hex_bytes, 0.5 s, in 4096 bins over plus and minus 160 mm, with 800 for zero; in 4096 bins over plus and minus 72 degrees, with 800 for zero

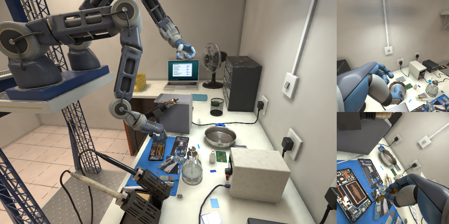R -65 413 549, 11 99 3, 99 -11 9, 0, tips 15 36 103, 20 46 105, 3 48 105, -9 32 49. L 71 127 787, -14 71 -69, -98 0 20, 14, tips 14 -21 91, 14 -58 92, 5 -36 62, -9 -34 55. Camera 516, -3 45 89, 100 6 0

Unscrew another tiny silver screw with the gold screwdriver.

7FD8018007F0744DD4FFF800800800800800800800800800800800800800800800800800800D31800800800800800800800800800800800800
